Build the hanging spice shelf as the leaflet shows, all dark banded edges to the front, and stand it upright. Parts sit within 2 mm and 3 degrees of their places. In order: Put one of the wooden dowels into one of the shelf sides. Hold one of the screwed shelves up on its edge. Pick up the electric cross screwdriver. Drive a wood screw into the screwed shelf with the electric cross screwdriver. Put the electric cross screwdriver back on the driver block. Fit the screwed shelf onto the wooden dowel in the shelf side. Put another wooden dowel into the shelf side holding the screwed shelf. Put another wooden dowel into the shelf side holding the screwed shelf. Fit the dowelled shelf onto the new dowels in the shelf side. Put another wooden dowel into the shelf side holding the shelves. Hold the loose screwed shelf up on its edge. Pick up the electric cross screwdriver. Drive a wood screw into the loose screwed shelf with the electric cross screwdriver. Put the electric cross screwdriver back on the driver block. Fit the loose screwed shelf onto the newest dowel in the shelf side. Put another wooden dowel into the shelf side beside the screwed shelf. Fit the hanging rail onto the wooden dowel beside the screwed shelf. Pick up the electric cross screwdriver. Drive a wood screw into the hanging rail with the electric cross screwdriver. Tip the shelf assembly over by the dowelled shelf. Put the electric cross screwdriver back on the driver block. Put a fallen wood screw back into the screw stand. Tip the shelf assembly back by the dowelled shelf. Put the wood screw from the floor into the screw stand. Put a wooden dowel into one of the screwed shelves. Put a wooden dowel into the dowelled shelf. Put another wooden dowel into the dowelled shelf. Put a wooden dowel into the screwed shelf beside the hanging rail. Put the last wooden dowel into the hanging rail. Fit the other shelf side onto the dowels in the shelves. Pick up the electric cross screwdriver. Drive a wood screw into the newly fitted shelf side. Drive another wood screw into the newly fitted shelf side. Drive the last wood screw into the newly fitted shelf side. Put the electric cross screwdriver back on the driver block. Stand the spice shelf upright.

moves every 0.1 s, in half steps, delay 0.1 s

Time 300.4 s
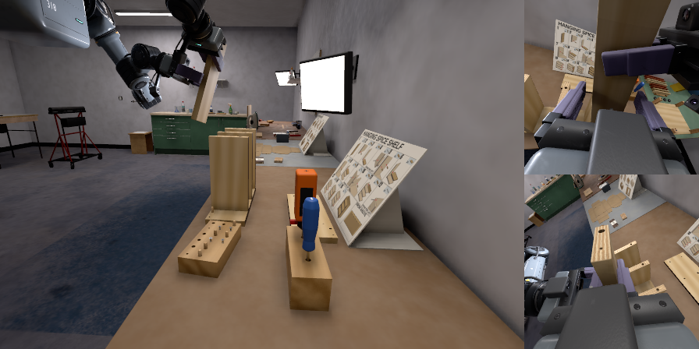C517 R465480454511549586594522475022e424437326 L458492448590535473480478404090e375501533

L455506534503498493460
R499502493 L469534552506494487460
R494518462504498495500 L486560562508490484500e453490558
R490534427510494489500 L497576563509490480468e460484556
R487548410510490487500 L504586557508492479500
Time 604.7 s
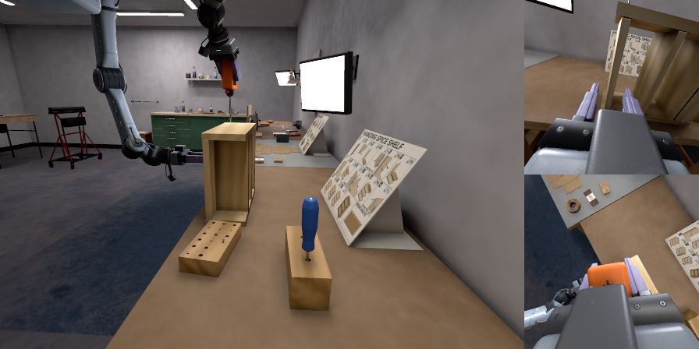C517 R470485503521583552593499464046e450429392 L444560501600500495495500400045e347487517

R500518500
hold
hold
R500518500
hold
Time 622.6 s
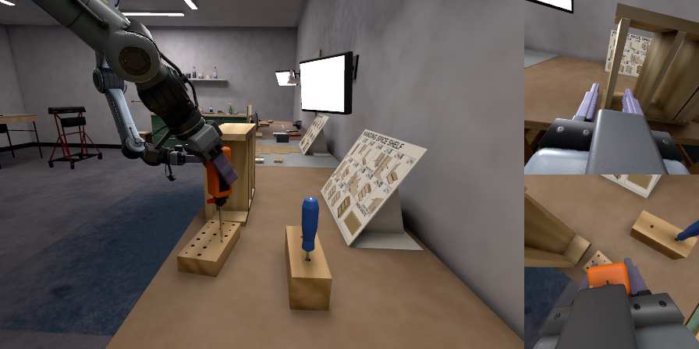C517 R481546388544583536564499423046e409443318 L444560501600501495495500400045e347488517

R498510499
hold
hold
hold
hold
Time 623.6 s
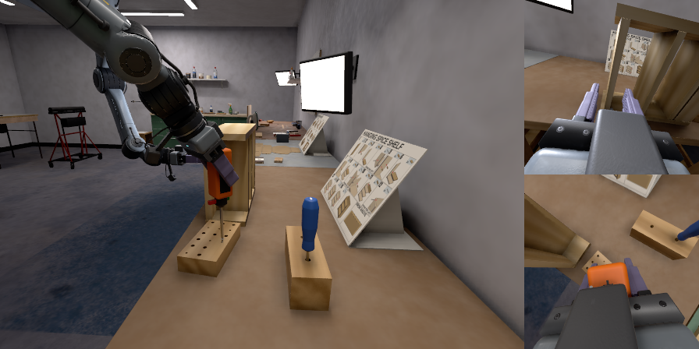C517 R481546388543583536564500423046e409443318 L444560501600501495495500400045e347488517

R502480501
R504466500
R503458499
R500452500
R500448500
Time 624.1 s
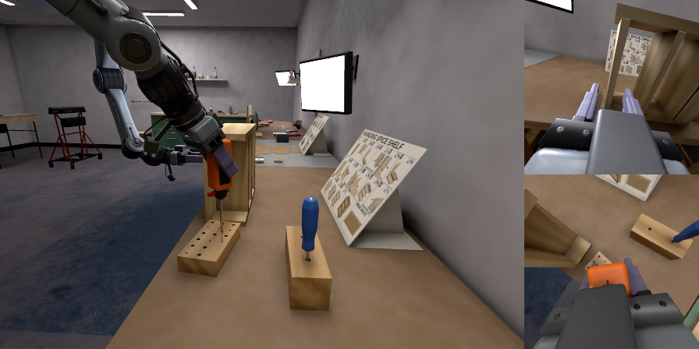C517 R481539388544583536564499423046e408439315 L444560501600501495495500400045e347488518

R501452498
R501472498
R500490500
hold
hold
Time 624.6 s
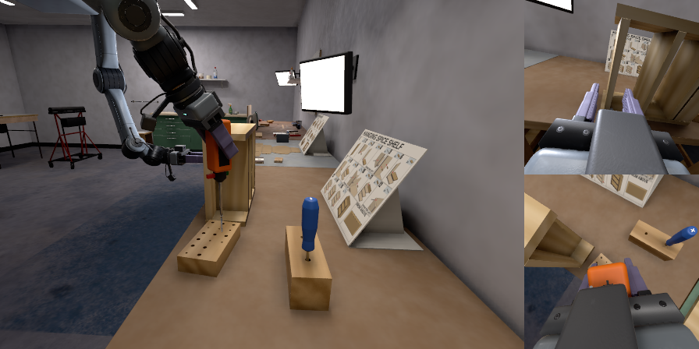C517 R481531388543583536564499424046e407436313 L444560501600501495495500400045e347488517

R499456506500496500500
R496412514500492500500e500456482
R497394512500490500500
R493398514500488500500
R492398516500488500500
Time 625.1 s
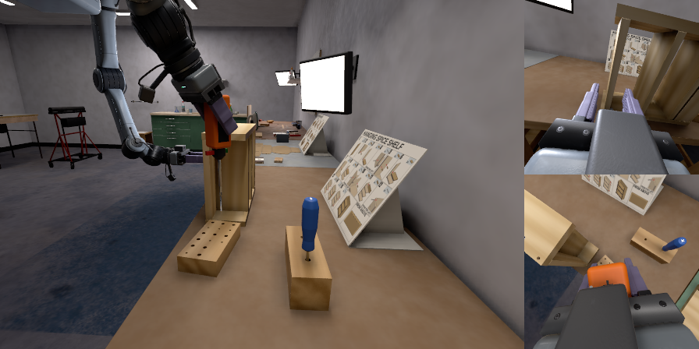C517 R480513390541582538569499427046e406427309 L444560501600500495495500400045e347487517

R495396515500488500500
R495398515499488502500
R492398516500488500500
R489400524500488500500
R487406533500486500500e520472505
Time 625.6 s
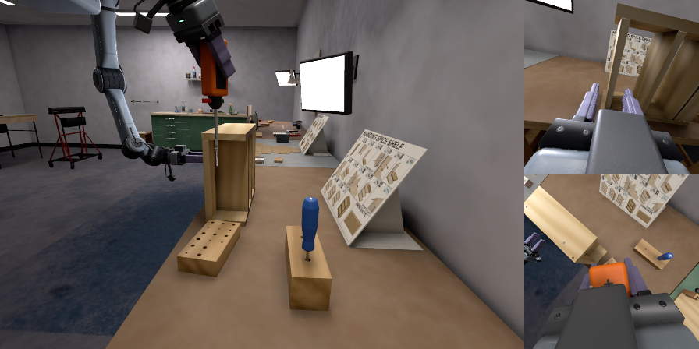C517 R478486395537583543576499436046e407418307 L444560501600501495495500400045e347487517

R479418554500482500500
R471434571500480500500
R466462586500480500500
R463486593500478500500
R460502594502480501500
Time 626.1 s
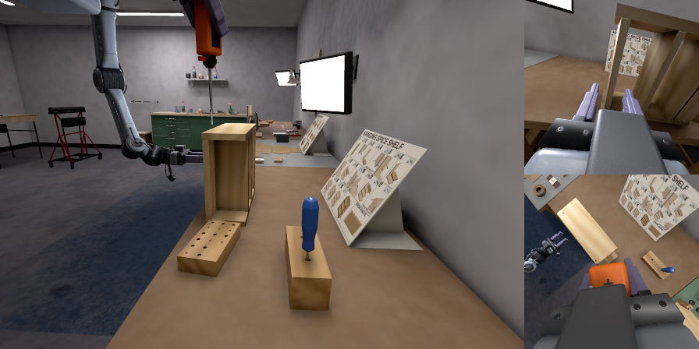C517 R471469413529583548586499450046e420418315 L444560501600500495495500400045e347487517

R463512589500482500500e556518550
R471528572500486500500e543518545
R480536552500490500500
R488526525
R495508506500498500500
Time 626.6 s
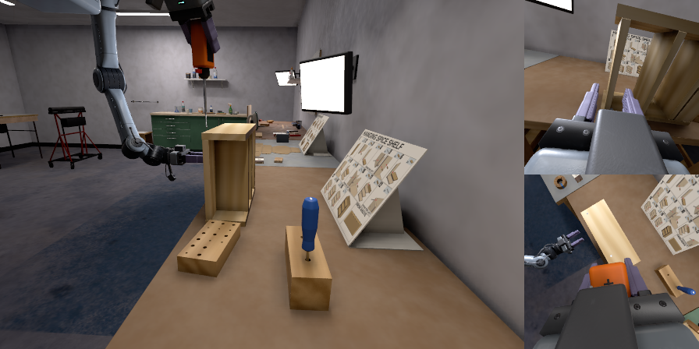C517 R463476433522583552592499462046e430423325 L444560501600501495495500400045e347487517

hold
hold
hold
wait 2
R504498502
R505498504
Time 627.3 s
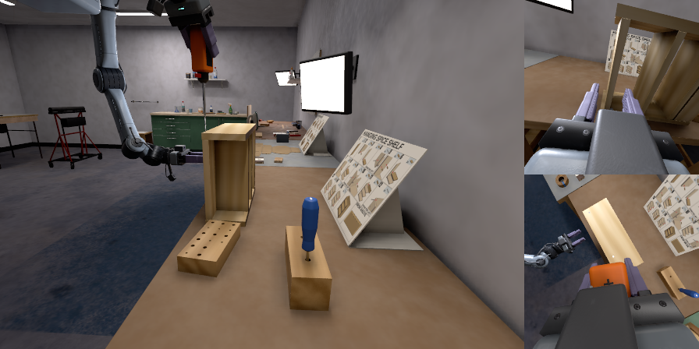C517 R463476433522583552593499462046e430423326 L444560501600501495495500400045e347487517

hold
R500498500
R500500500
R500504500
R500506500
R501504498
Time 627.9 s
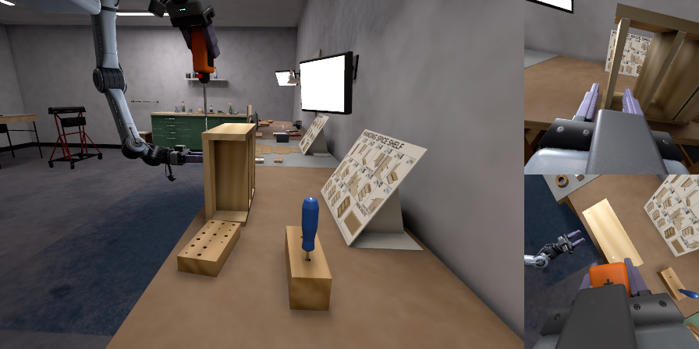C517 R463477433522583552593499462046e430424326 L444560501600501495495500400045e347487517

R501504498
R500504500
R500506500
R499508497
R500508496502500501500
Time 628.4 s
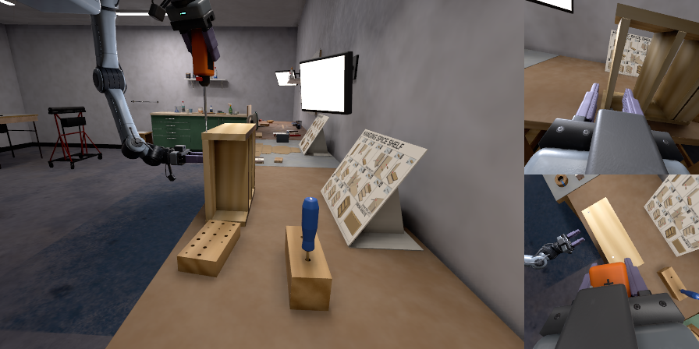C517 R463479433522583552593499462046e430425326 L444560501600501495495500400045e347487517

R501506498
hold
R500500500
hold
hold
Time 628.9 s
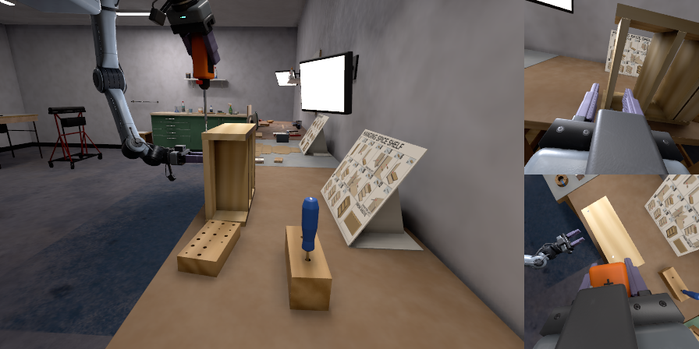C517 R463480433522582552593500462046e429425325 L444560501600501495495500400045e347487517

R500500500
R500502500
R500504500
R500504500
R500504500
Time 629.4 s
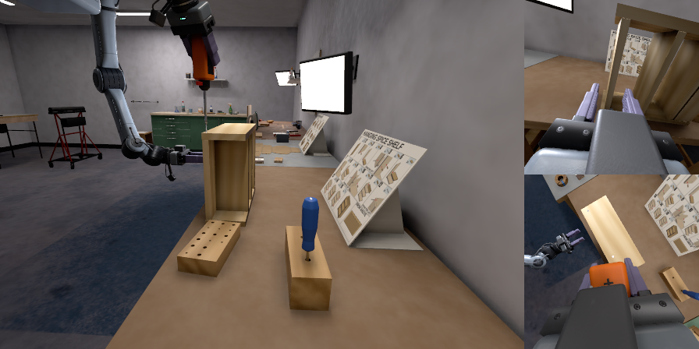C517 R463481433522582552593500462046e429426325 L444560501600501495495500400045e347487517

R500506500
R500508500
R501510498
R498516499
R498520499
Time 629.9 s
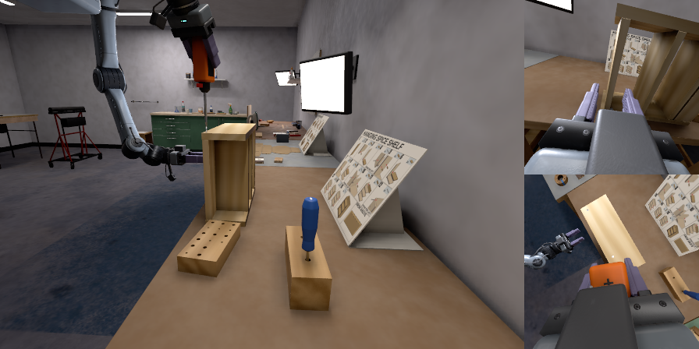C517 R463482433521582553593500462046e429426325 L444560501600501495495500400045e347487517

hold
R496522498
hold
hold
hold
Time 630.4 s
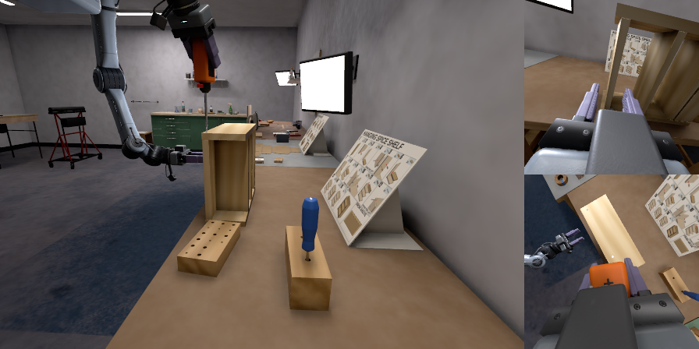C517 R463482433521582553593500463046e429427325 L444560501600500495495500400045e347487517

hold
R498520499
R498520499
hold
hold
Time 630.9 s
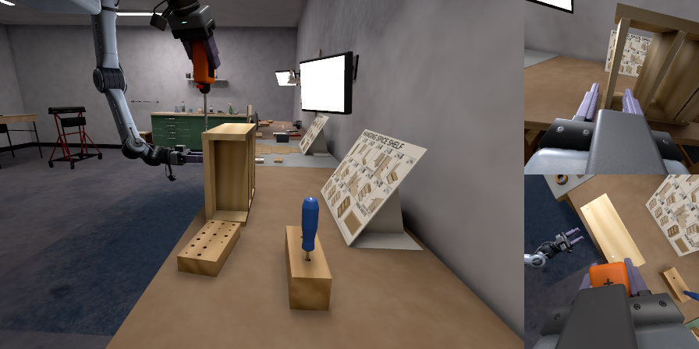C517 R463483433521582552593500463046e429427325 L444560501600500495495500400045e347487517

hold
R498518499
hold
R498518499
hold
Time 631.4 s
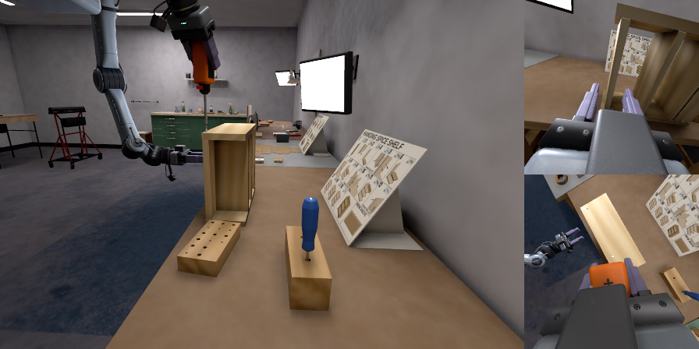C517 R463483433521582553593500463046e428427325 L444560501600500495495500400045e347487517

R499518502
hold
R498518499
hold
hold
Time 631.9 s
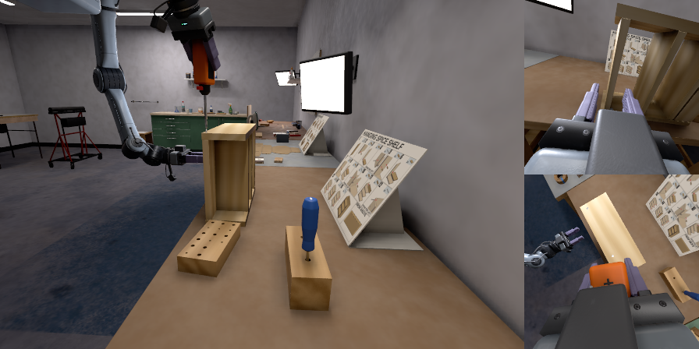C517 R463484433521582552593500463046e428427325 L444560501600500495495500400045e347487517

hold
hold
R500516500
hold
R498516499
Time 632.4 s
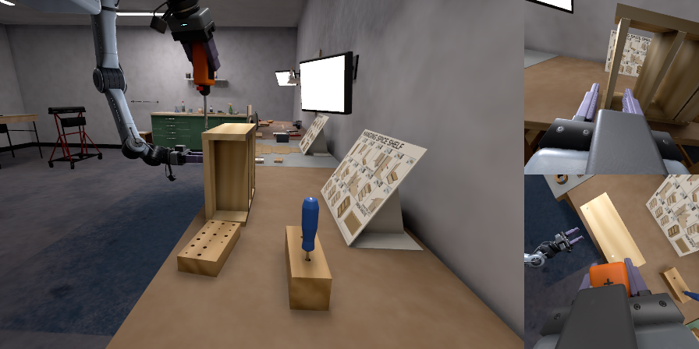C517 R463484433521582553593500463046e428427325 L444560501600500495495500400045e347487517

R498516499
hold
R500518500
hold
hold
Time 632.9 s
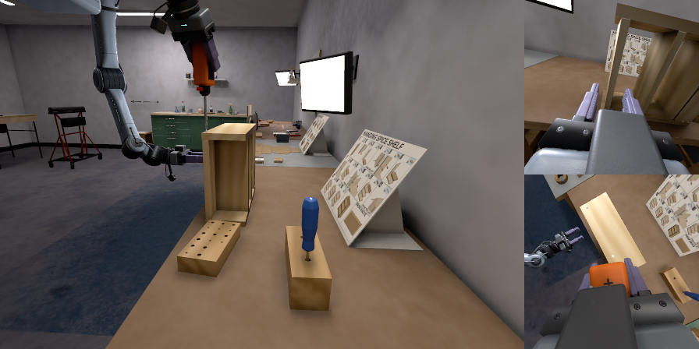C517 R463484433521583553593500463046e428427325 L444560501600500495495500400045e347487517

hold
hold
hold
R498518499
hold
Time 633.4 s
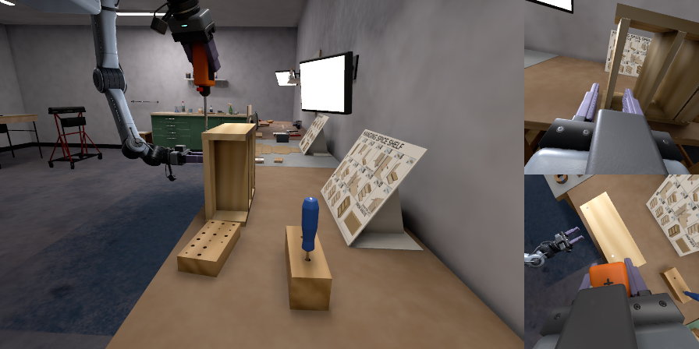C517 R463485433521583553593500463046e428428325 L444560501600500495495500400045e347487517

hold
hold
hold
hold
hold
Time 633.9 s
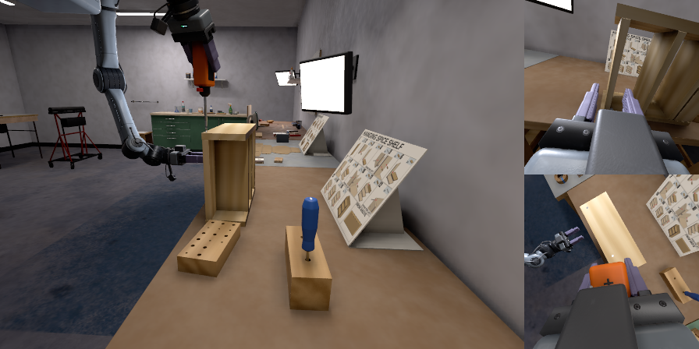C517 R463485433521582553593500463046e428428325 L444560501600500495495500400045e347487517

R500520500
R500524500
hold
R497526501
hold
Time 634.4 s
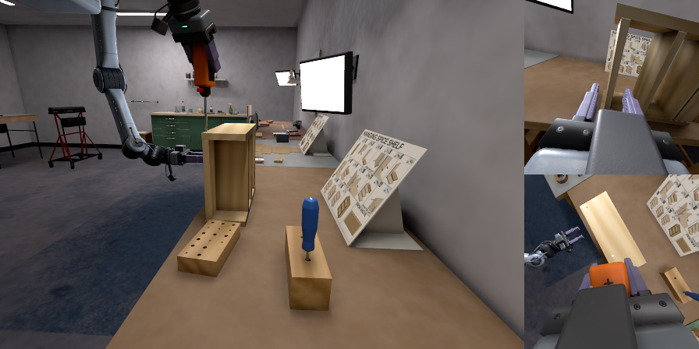C517 R463485433520583553593500463046e428428326 L444560501600500495495500400045e347487517

hold
hold
R498524499
R498524499
hold
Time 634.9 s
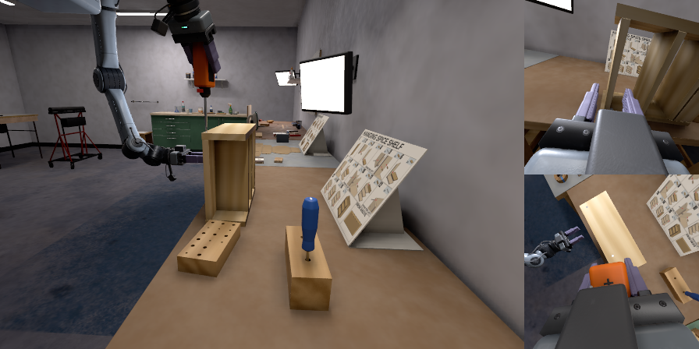C517 R463485433521583552593500464046e428428325 L445560501600500495495500400045e347487517

R498524499
hold
hold
R497524501
hold
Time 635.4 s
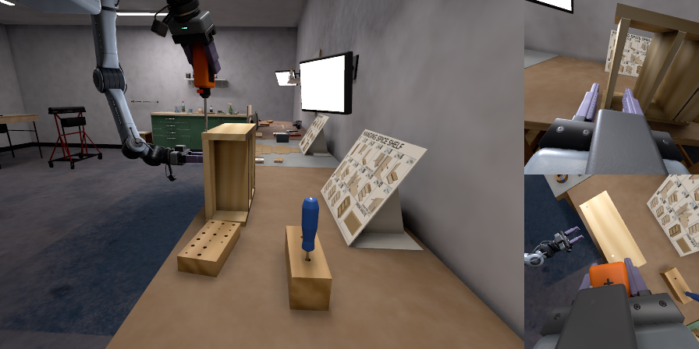C517 R463486433520583553593500464046e428428325 L444560501600500495495500400045e347487517

hold
hold
R498524499
hold
hold
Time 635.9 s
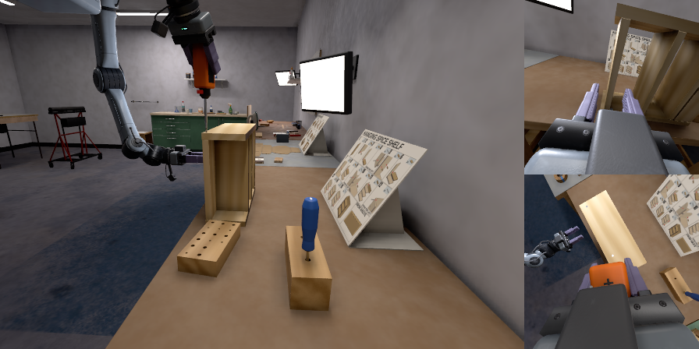C517 R463486433521583553593500464046e428428325 L444560501600500495495500400045e347487517

hold
hold
hold
R498524499
hold
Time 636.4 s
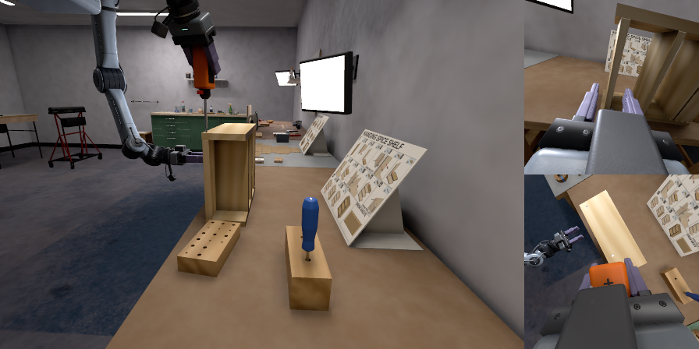C517 R463486433520583553593500464046e428428325 L444560501600500495495500400045e347487517

hold
hold
hold
hold
hold
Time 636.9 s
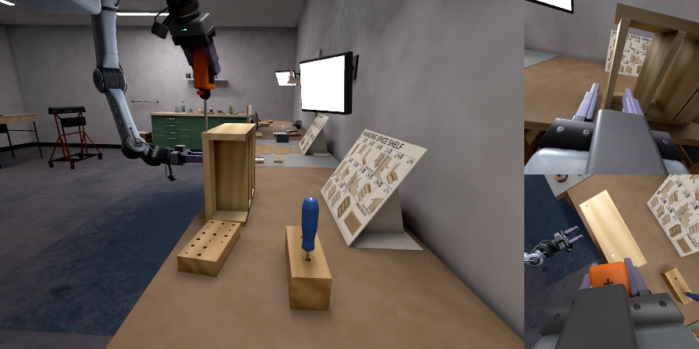C517 R463487433520582553593500464046e428429325 L444560501600500495495500400045e347487517

R500522500
hold
R498522499
hold
R498524499
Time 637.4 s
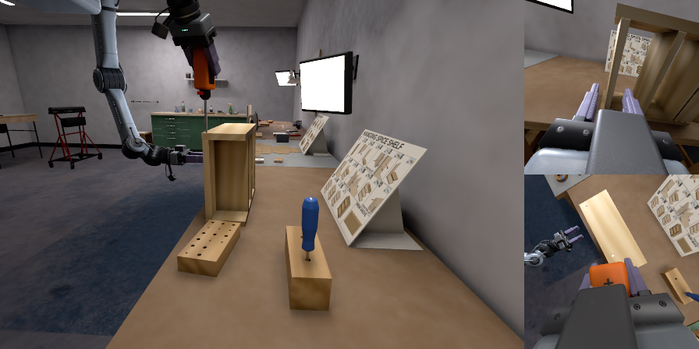C517 R463487433520582553593500464046e428429325 L444560501600500495495500400045e347487517

hold
hold
hold
hold
hold
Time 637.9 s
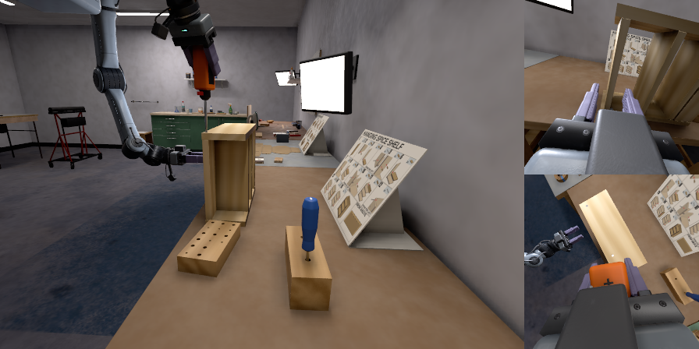C517 R463487433520582553593500464046e428429325 L444560501600500495495500400045e347487517

hold
hold
R498524499
hold
hold
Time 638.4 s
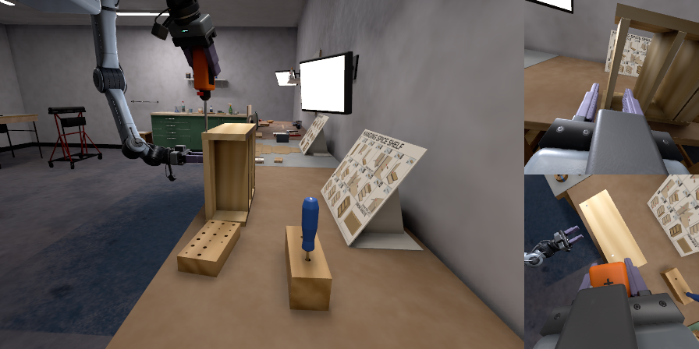C517 R463487433520582553593500464046e428429325 L445560501600500495495500400045e347487517

hold
hold
hold
hold
hold
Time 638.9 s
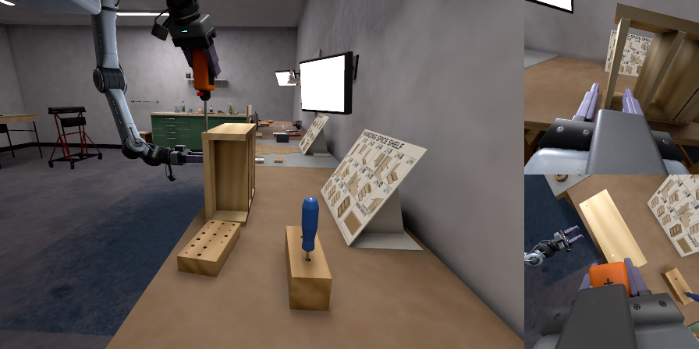C517 R463487433520582553593500464046e428429325 L444560501600500495495500400045e347487517

R500526500
R500528500
hold
R498528499
hold
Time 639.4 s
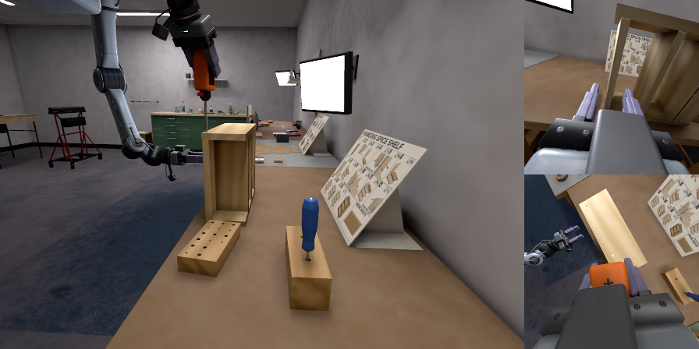C517 R463488433520583553593500464046e428429325 L445560501600500495495500400045e347487517

R498528499
hold
R498528499
hold
R498528499
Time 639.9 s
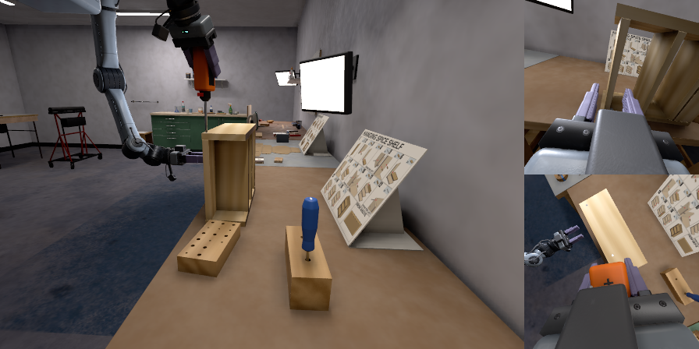C517 R463488433520583553594500465046e428429325 L445560501600500495495500400045e347487517

hold
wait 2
R498520499
R498512499
R500502500
R500492500
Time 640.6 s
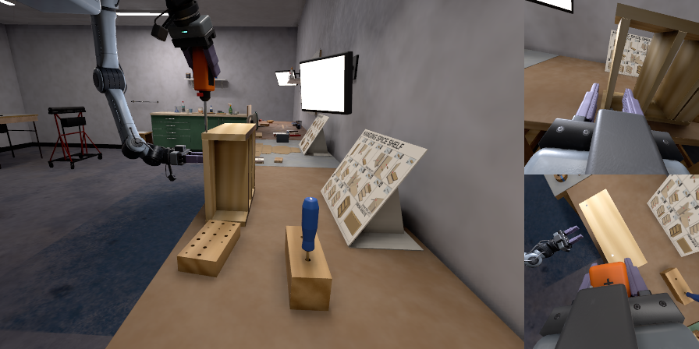C517 R463487433521582553593500463046e427429325 L444560501600501495495500400045e347487517

R501482503
R504472511
R511478529
R516492547
R517498559
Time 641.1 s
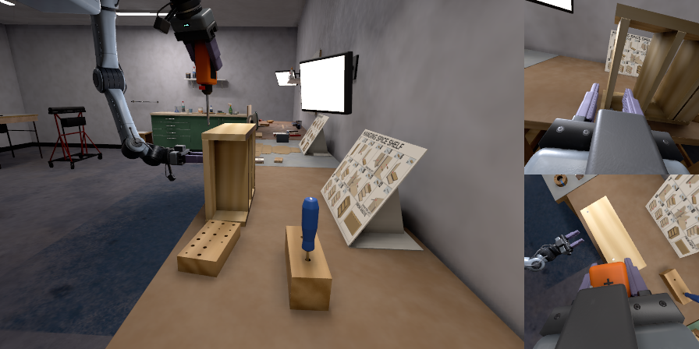C517 R465483439522582552593500462046e433429331 L444560501600501495495500400045e347487517

R516500556e536504550
R513506539e523502535
R510512522
R503510508
R500504500
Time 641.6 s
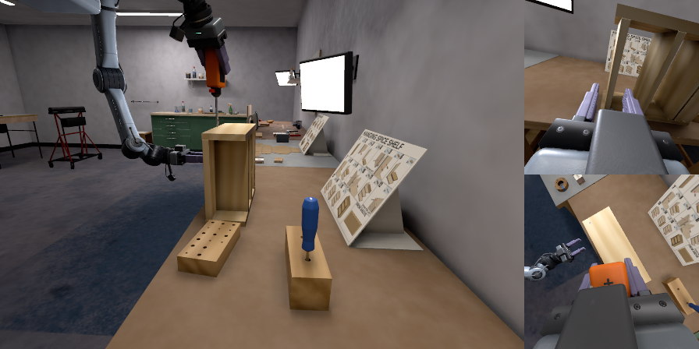C517 R468485448522582552593500462046e438430339 L444560501600501495495500400045e347487517

hold
hold
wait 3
R500502500
R501504503
R499506502
